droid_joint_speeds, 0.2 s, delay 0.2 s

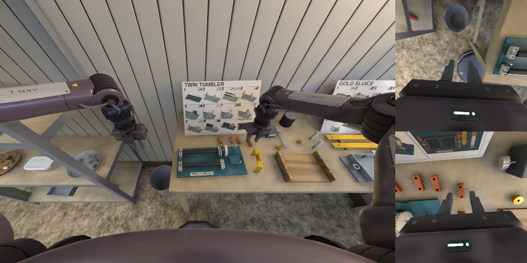R joints 98 39 -123 75 -64 13 -56, 560 -297 42, 0 0 -100, 6 -100 0, 38. L joints 115 52 -122 109 -74 10 -34, 458 259 137, 0 0 -100, 4 -100 0, 30. Torso joints 769. Base. Head 0 50. Camera 134 0 625, 64 0 -77, 0 -100 0

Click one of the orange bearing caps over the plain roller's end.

[-0.09, -0.03, -0.01, -0.06, 0.07, -0.02, -0.01, 0.73, 0.00, 0.00, 0.00, 0.01, 0.00, 0.00, 0.00, 0.72, 0.000, 0.000, 0.000, 0.00, 0.00, 0.00]
